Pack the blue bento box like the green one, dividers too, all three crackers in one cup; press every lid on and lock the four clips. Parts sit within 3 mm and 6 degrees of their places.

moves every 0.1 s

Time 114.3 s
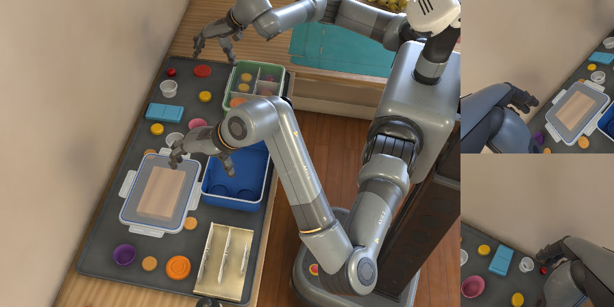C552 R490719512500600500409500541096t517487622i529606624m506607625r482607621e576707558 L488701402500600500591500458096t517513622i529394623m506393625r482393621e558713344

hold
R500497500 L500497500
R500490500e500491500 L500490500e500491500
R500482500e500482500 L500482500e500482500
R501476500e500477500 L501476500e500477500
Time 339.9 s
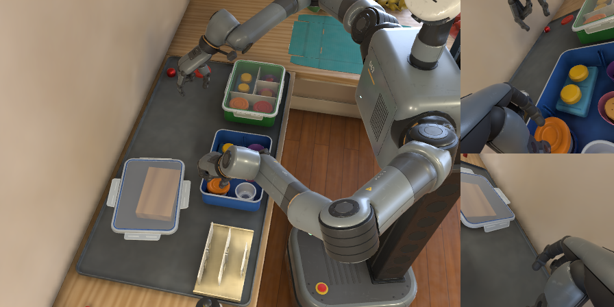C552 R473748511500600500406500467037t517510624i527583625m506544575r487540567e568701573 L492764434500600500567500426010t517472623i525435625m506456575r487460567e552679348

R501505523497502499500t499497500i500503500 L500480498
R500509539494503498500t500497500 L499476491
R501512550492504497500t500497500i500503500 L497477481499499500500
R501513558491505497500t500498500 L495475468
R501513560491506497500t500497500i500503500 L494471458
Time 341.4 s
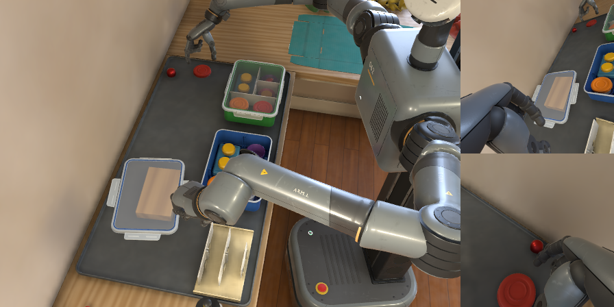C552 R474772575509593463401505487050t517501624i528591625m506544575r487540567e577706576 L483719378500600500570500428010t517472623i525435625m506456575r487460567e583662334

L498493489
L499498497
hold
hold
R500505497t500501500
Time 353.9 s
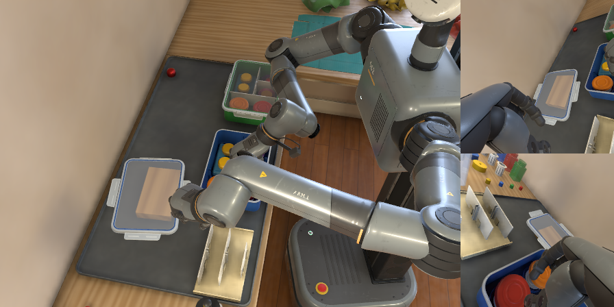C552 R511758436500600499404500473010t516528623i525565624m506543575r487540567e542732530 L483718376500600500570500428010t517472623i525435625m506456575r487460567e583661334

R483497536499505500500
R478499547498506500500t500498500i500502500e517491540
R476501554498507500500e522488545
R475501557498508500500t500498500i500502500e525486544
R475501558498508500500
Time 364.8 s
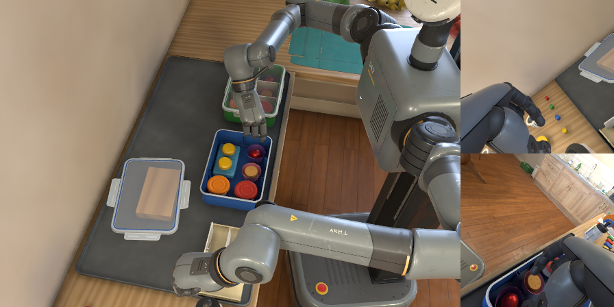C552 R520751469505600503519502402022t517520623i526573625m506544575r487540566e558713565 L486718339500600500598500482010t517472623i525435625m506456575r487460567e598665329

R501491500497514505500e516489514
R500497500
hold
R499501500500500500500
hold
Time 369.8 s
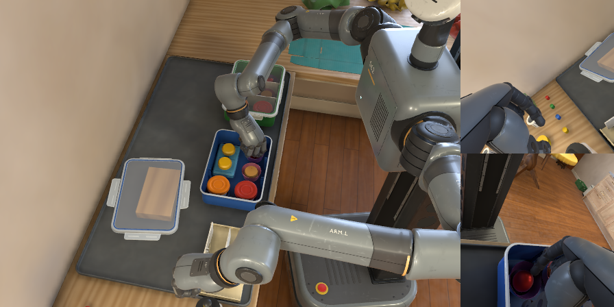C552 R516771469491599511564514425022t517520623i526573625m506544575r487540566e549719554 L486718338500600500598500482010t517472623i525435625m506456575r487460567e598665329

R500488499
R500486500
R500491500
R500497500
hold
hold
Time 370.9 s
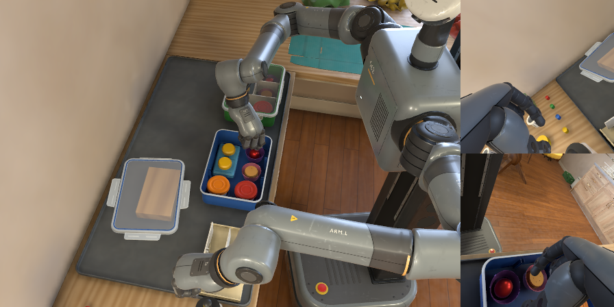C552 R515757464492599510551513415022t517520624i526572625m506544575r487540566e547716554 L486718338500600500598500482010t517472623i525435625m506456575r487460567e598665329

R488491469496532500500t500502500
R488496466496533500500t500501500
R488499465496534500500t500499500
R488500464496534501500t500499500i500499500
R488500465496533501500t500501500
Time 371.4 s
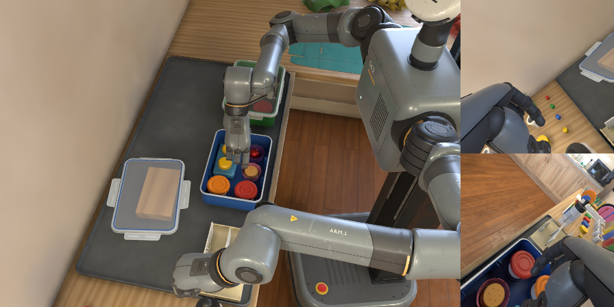C552 R508754446498600507492507401021t517521624i526572625m506544575r487540566e544721547 L486718338500600500598500482010t517472623i525435625m506456575r487460567e598665329

R488500465496533501500t500505499i500497499m500500499r500500499
R488500465496533501500t500501500i500499500m500500501r500500501
R487501464496533501500t500503500i500497500m500500499r500500499
R488501465496533501500t500499501i500500501m500500501r500500501
R489501467496533500500t500502500i500498500m500500499r500500499
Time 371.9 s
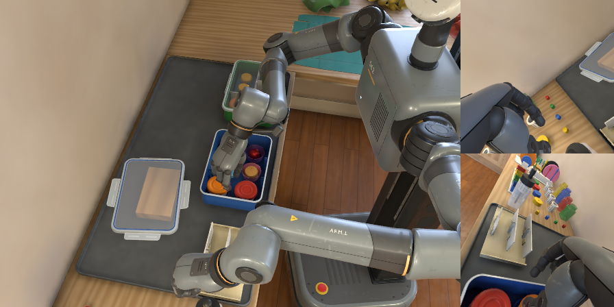C552 R501754427501600501436501423016t517524624i526569625m506544574r487540566e540729530 L486718338500600500598500482010t517472623i525435625m506456575r487460567e598665329

R489500469496533499500t500501500i500499500m500500501r500500501
R489500469496533498500t500499500i500500499
R489501470496533498500t500499500i500501500e496504454
R490501470496533498500e496498453
R490500469496534498500t500501500i500499501e493487455
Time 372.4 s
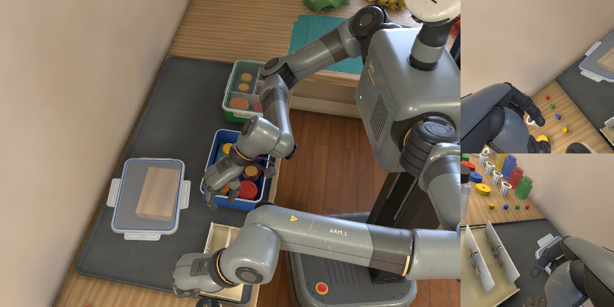C552 R495754410503600492403501474017t517523624i526570625m506544575r487540567e537732506 L486718338500600500598500482010t517472623i525435625m506456575r487460567e598665329

R490500469496533498500t500505499i500497499m500500499r500500499e489475457
R489500470496533498500t500501500i500499500m500500499e490470458
R489500470495533498500m500501500e499476451
R490500470495533498500m500500501e507478448
R492505472495532498500t501504499i500497499m500500499e510473450
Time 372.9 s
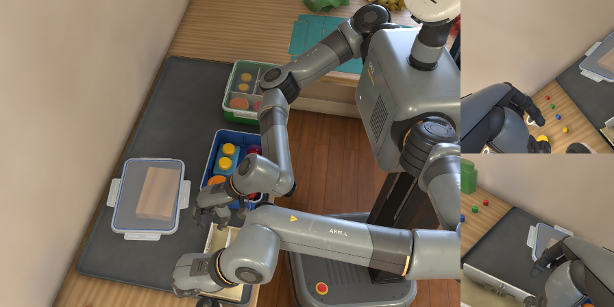C552 R490755393500599483407506535015t517525624i525569625m506544575r487540566e535719480 L486718338500600500598500482010t517472623i525435625m506456575r487460567e598665329

R493510476496530499500t500501500i500499500m500499500r500500501e512470453
R495515486497519499500t500499500e509479471
R497517495m500500501e503491489
R498511501t500499500
R499504501
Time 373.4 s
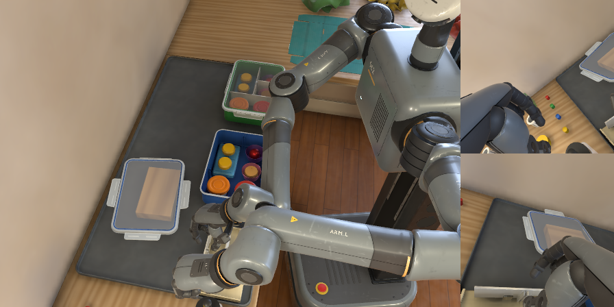C552 R487761386496598479421510560014t517525623i525568625m506544575r487540567e539710467 L486718338500600500598500482010t517472623i525435625m506456575r487460567e598665329

hold
hold
hold
R500500501
R500505501t500502500i500498500
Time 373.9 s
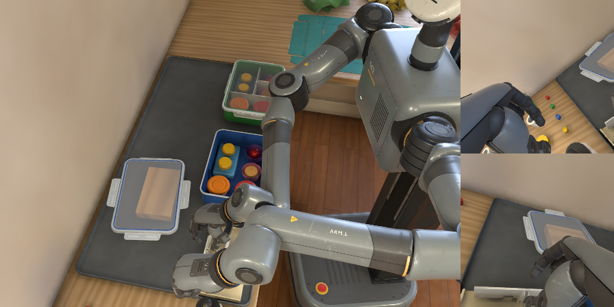C552 R487762386496598479420510560014t517525623i525568625m506544575r487540567e539710467 L486718338500600500598500482010t517472623i525435625m506456575r487460567e598665329

R501514500501500501500t500506499i499494499m500500498r500500498e501498499
R501520500t500501500i500499500m500500499r500500499e500496499
R500519500t500503499i500497499e500496499
R500514500t500499501i500500501m500500501r500500501e501498499
R500506500t500501500i500498500e501499500
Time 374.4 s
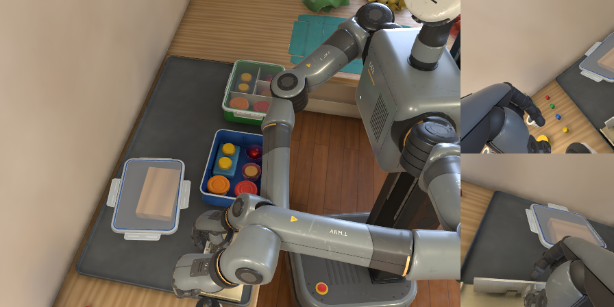C552 R487770386496598480420508560008t517529623i525564624m506544574r487540566e539709466 L486718338500600500598500482010t517472623i525435625m506456575r487460567e598665329

Rt500506499i499493498m500500498r500500498
Rt500500501i500501500m500500501r500500501
Rt500503501i500498501m500500501r500500501
Rt500502501m500500501r500500501
Rt500505500i500496500
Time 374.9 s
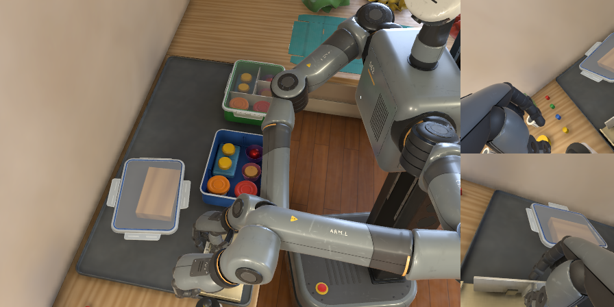C552 R487770386496598480420509560004t517532624i525561625m506544575r487540567e539709466 L486718338500600500598500482010t517472623i525435625m506456575r487460567e598665329

Rt500506500i500494500
Rt500506500i500494500
Rt500503500i500496500
Rt501505498i500495498
Rt501510496i499490495m500500497r500500497
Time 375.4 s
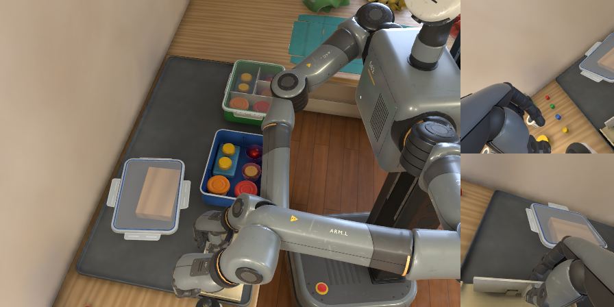C552 R487770386496598480420509560000t516536624i524557626m506544575r487540567e539709466 L486718338500600500598500482010t517472623i525435625m506456575r487460567e598665329

Rt502514495i499487494
Rm500500497r500500497
Rm500500497r500500497
Rm500500497r500500497
Rm500500497r500500497
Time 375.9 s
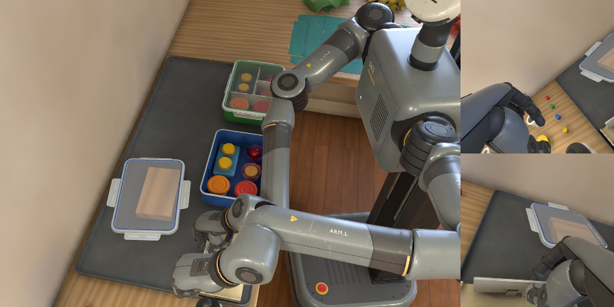C552 R487770386496598480420509560000t516537623i524556625m506544570r487540562e539709466 L486718338500600500598500482010t517472623i525435625m506456575r487460567e598665329

hold
Rm500500497r500500497
R500494500
R500484500e494486504
R501472501500499500500t503513496m500500497r500501499e488475507
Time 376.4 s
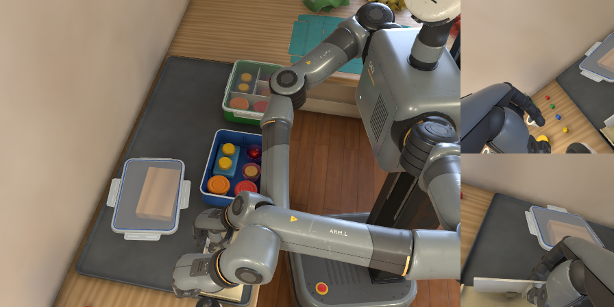C552 R487766386495598480420508560000t516537623i524556625m506544566r487540558e538707466 L486718338500600500598500482010t517472623i525435625m506456575r487460567e598665329

R501464504e486471509
R503465511500492500500e481480525
R505472523500481500500t504513496i499487495m500501499r500501499
R507481535500472499500
R510490543500467499500
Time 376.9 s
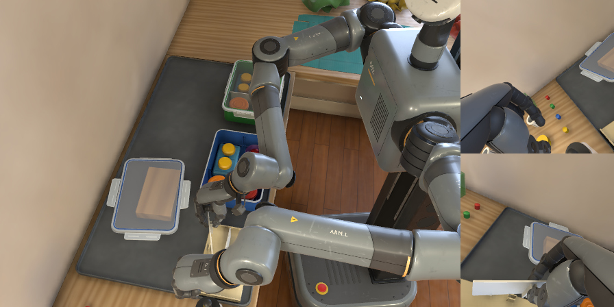C552 R490751397502598480406508532000t516537623i524556625m506545563r487542557e527697485 L486718338500600500598500482010t517472623i525435625m506456575r487460567e598665329

R512496547500464500500e486494577
R513500548500465500500e496495577
R514501548501465499500e504494573
R514501548501464499500e512493571
R513501548500464499500e518491566
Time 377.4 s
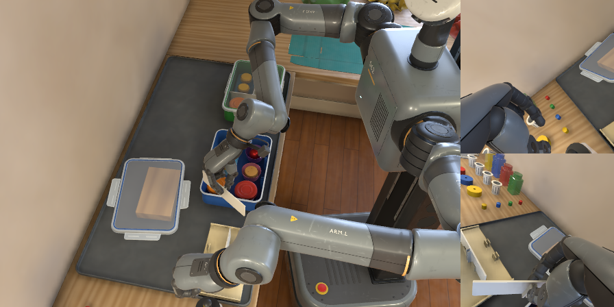C552 R498751423514598485406508468000t516538623i524556625m506545563r487542557e526694525 L486718338500600500598500482010t517472623i525435625m506456575r487460567e598665329

R513501549500464500500e522485560
R513501547500465500500
R511500542500468499500
R509503535500473499500
R505509521500483500500
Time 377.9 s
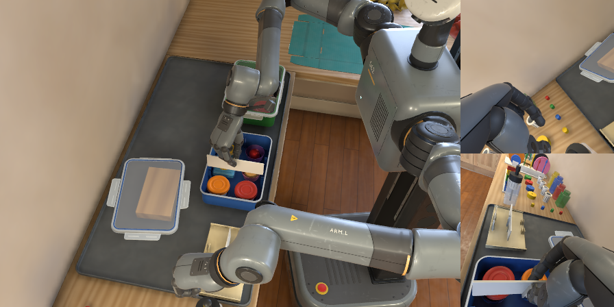C552 R504752445519598494437508423000t516538623i524556625m506545563r487542557e538686550 L486718339500600500598500482010t517472623i525435625m506456575r487460567e598665329

R502512510500491500500
R500507504
hold
R500500500
hold
R500502500500502500500
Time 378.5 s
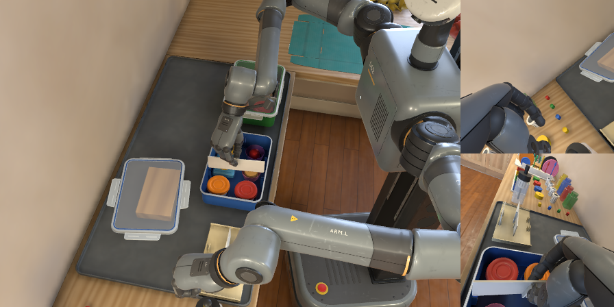C552 R505754446520598495441508420000t516538623i524556625m506545563r487542557e539687552 L486718338500600500598500482010t517472623i525435625m506456575r487460567e598665329

R500507501499506500500t505512496r500501500
R501511502498507500500
R500512501
R500511501
R500510500
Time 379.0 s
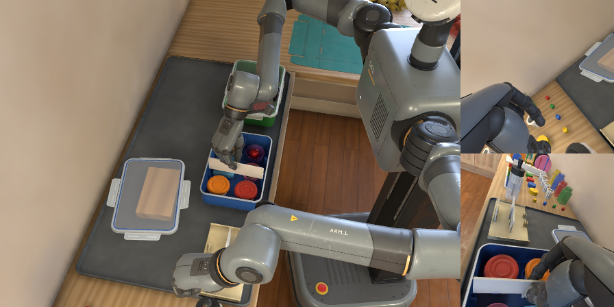C552 R504759446519598492435506424000t517537623i524556625m506545563r486543557e540691553 L486718338500600500598500482010t517472623i525435625m506456575r487460567e598665329

R500508500
hold
hold
hold
R500495500
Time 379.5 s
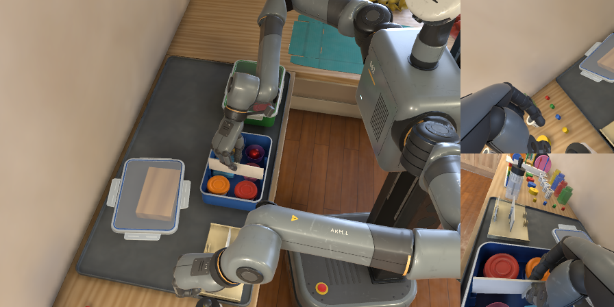C552 R504760446519598492435506424000t517536624i524555625m506545563r486543557e540691553 L486718338500600500598500482010t517472623i525435625m506456575r487460567e598665329

R501486500
R500487499
hold
hold
R500499500
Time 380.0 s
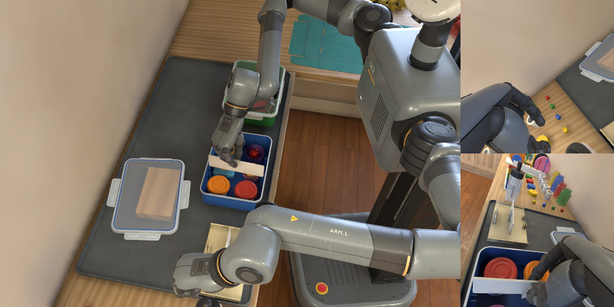C552 R504756446519598492435506424000t517536624i524555625m506545563r486543557e540689553 L486718338500600500598500482010t517472623i525435625m506456575r487460567e598665329

R500500500
R500503499499497500500
R499506499499494501500
R499508500
R499508500e498500498
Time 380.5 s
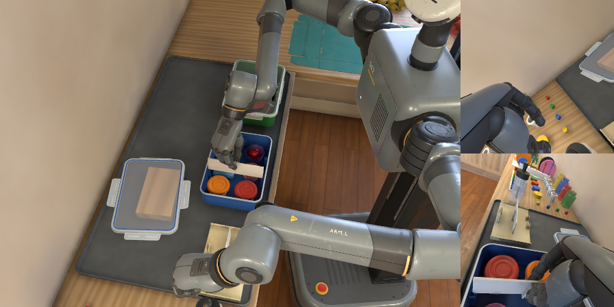C552 R504759446519598492439505421000t517536624i524555625m506545563r486543557e539690553 L486718338500600500598500482010t517472623i525435625m506456575r487460567e598665329

R500508500e498500498
R501507500e499503499 Le500496501
hold
R500501500
hold
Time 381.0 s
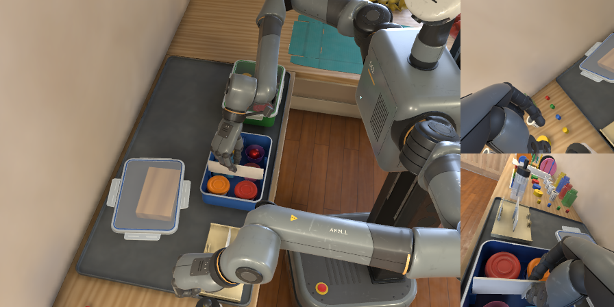C552 R504761446519598492439505421000t517536624i524555625m506545563r486543557e539691552 L486718339500600500598500482010t517472623i525435625m506456575r487460567e598664330

hold
R500507500
R501514501
R501518501
R500518501
